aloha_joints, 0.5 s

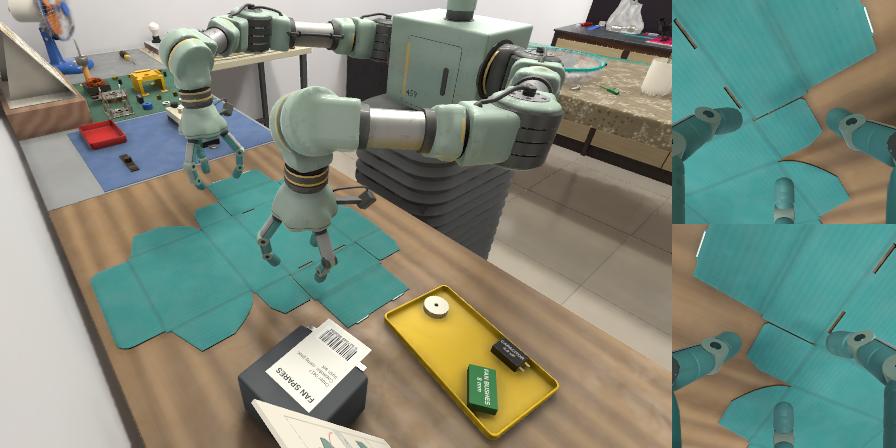R joints 98 21 -96 65 -110 104 100, 616 -126 85, 0 10 -100, -1 100 10, 74, tips 0 -45 146, 39 22 147, -39 22 147. L joints 96 31 -90 67 -117 110 91, 614 213 86, 0 -11 -99, 0 99 -11, 73, tips 0 45 147, 39 -22 147, -39 -22 147. Torso joints 245. Base. Camera 874 622 512, -50 -63 -60, -79 62 1
[1.671, 0.539, -1.579, 1.172, -2.046, 1.920, 1.591, 0.51, 0.000, 0.045, 0.147, 0.039, -0.022, 0.147, -0.039, -0.022, 0.147, 1.717, 0.367, -1.680, 1.138, -1.926, 1.818, 1.751, 0.52, 0.000, -0.045, 0.146, 0.039, 0.022, 0.147, -0.039, 0.022, 0.147, 0.245, 0.000, 0.000, 0.000]

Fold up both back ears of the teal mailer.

[1.614, 0.528, -1.555, 1.153, -2.040, 1.865, 1.606, 0.52, 0.000, 0.045, 0.147, 0.039, -0.022, 0.147, -0.039, -0.022, 0.147, 1.658, 0.363, -1.656, 1.119, -1.921, 1.762, 1.762, 0.52, 0.000, -0.046, 0.147, 0.039, 0.022, 0.147, -0.039, 0.022, 0.147, 0.245, 0.000, 0.000, 0.000]
